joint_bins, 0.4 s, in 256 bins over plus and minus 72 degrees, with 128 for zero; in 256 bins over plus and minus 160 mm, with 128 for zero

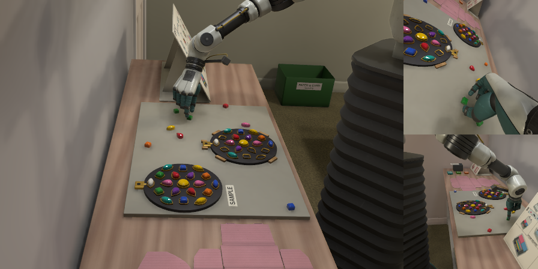R joints -22 68 75 111 -38 -61, 299 -586 842, -1 0 -100, 93 36 0, 15, tips 15 26 125, 15 68 126, 6 43 74, -10 40 66, -21 39 59. Torso joints 451. Base. Camera 1304 328 1510, -67 -57 -49, -67 74 6

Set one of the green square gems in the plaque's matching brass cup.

132 123 125 124 126 126 39 128 128 128 128 128 128 128 128 128 128 128 128 128 128 128 128 128 128 128
